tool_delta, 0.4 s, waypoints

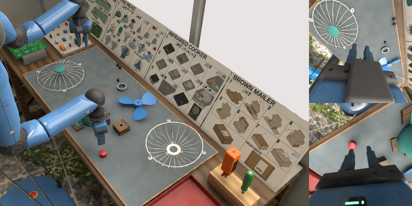R -189 1041 860, 0 100 0, -38 0 92, 36. L -322 922 1355, 0 100 -1, 100 0 -3, 24. Base. Camera 1131, 2 70 72, 100 -3 0

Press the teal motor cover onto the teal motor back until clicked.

R494579440500500499513 L500501500 B501501500
